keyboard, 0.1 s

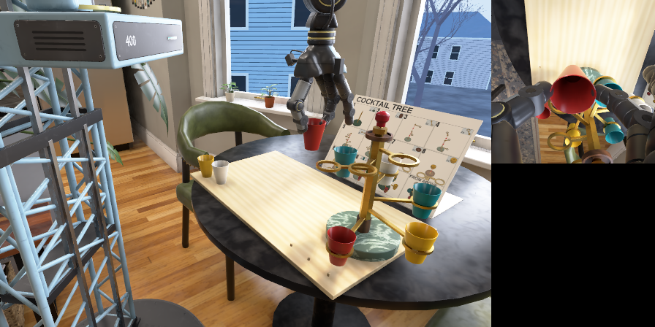R 165 221 741, 0 100 0, 82 0 57, 49, tips 0 -38 175, 30 95 176, 0 34 178, -30 95 176. Base. Camera 513, 0 41 91, 100 1 0

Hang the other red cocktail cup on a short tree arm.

> d7 r1 s21 q3 x14
